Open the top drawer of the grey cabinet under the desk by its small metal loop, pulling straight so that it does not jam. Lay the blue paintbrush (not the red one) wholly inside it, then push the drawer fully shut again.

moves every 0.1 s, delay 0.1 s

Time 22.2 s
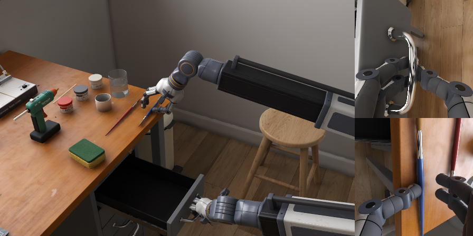C536 R477701534451584521422446533019t500501640i512537647m488537647e530652512 L512753467474575561572557461000t500506643i512490647m488499643e550700418

Ri500496501m500496501
Ri500495500m500495500
Ri500495500m500495500
Ri500495500m500495500
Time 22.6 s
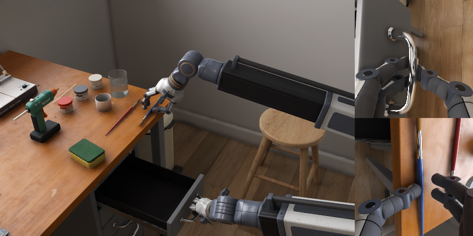C536 R477701534451584521422446533013t500501640i512531648m488531648e530652512 L512753467474575561572557461000t500506643i512490647m488499643e550700418

Ri500495500m500495500
Ri500495500m500495500
Ri500495500m500495500
Ri500495500m500495500
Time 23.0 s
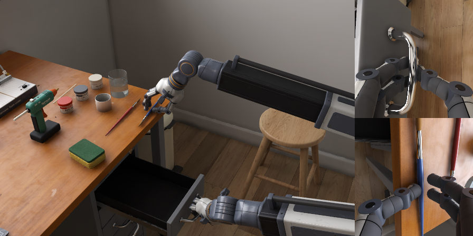C536 R477701534451584521422446533007t500501640i512525648m488525648e530652512 L512753467474575561572557461000t500506643i512490647m488499643e550700418

Ri500495500m500495500
Ri500494499m500494499
Ri500494499m500494499 Li500518492m500516490
Ri500493499m500494499
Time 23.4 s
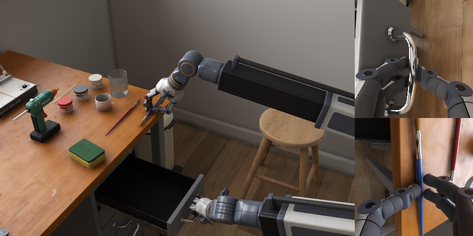C536 R477701535451584521422446533002t500501640i512520648m488520648e530652512 L512753467474575561572557461000t500506643i512490647m488499643e550700418

Ri500493498m500493498
R502500500i500493498m500493498
R502499500i500493497m500493497
R502499500t500495503i500493498m500493498
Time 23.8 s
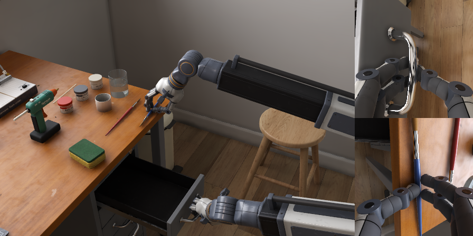C536 R477701535451584521422446533000t500499641i512516647m488516647e530652512 L512753467474575561572557461000t500506643i512490647m488500643e550700418

R502498499t500497502i500493498m500493498
R502496499
R502494499
R502491499t500504499i500503501m500504501
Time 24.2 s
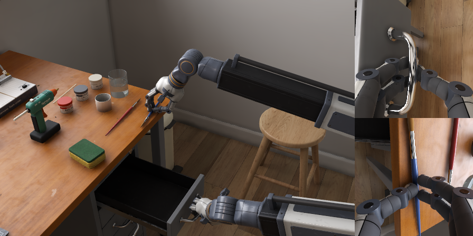C536 R478700534451585521422447533000t500496642i512512646m488511645e530651512 L512753467474575561572557461000t500506643i512490647m488500643e550700418

R503489499t500506498i500506502m500505502
R504488499t500504498i500505501m500504501
R503489499t500501499i500501500
R502493499t500499500
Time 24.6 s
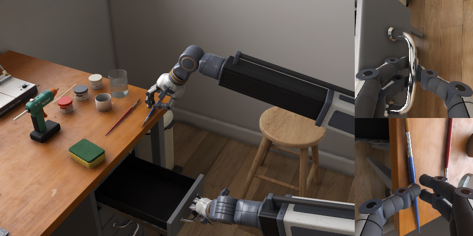C536 R478696534451585521422447533000t500501641i512516647m488514647e531648512 L512753467474575561572557461000t500506643i512490647m488500643e550700418

hold
hold
R502498499500498500500
R503498499500496500500
R505497499500492499500
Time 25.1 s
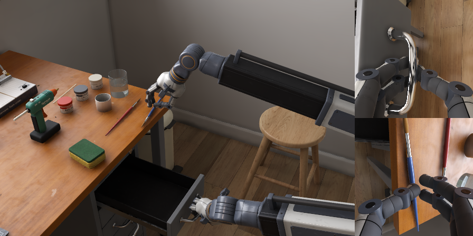C536 R479696534451585520422447532000t500500641i512515647m488514646e531647512 L512753467474575561572557461000t500506643i512490647m488500643e550700418

R507497498500489498500
R507496497499488498500
R507496497499488498500
R506497498500491499500
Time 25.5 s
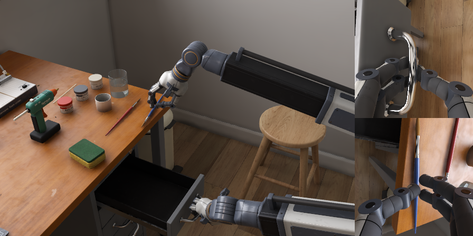C536 R481695533450586513417449521000t500500641i512515647m488514646e533646514 L512753467474575561572557461000t500506643i512490647m488500643e550700418

R504498499500494499500
R502498499
hold
hold
